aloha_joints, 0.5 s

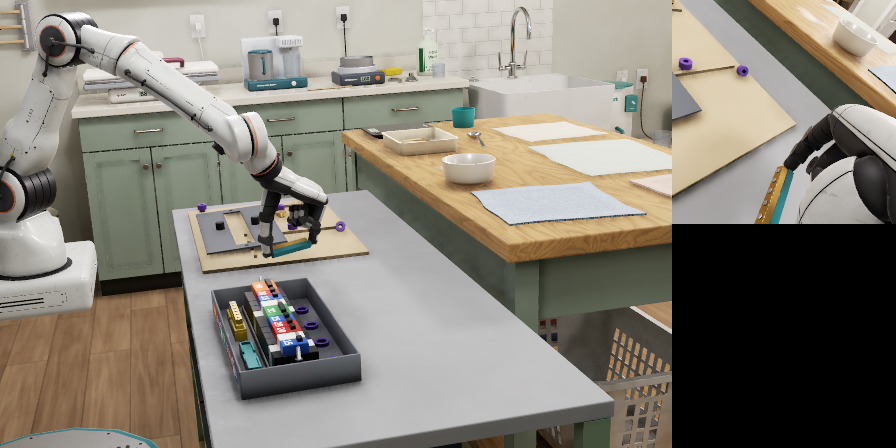R joints 33 23 100 30 62 -100, 609 -181 81, -7 14 -99, 90 43 0, 64, tips 21 9 177, 21 125 178, 9 63 90, -14 60 80, -31 59 72. Torso joints 405. Base. Camera 339 -1883 605, 20 94 -27, 97 -23 -5
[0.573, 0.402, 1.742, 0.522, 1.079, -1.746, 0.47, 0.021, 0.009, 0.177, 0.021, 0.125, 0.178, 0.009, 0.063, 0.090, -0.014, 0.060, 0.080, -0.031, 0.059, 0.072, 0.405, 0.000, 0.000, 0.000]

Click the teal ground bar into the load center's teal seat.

[0.650, 0.696, 1.457, 0.421, 1.517, -1.739, 0.36, 0.022, 0.021, 0.177, 0.023, 0.113, 0.178, 0.009, 0.063, 0.090, -0.014, 0.060, 0.080, -0.030, 0.059, 0.072, 0.406, 0.000, 0.000, 0.000]
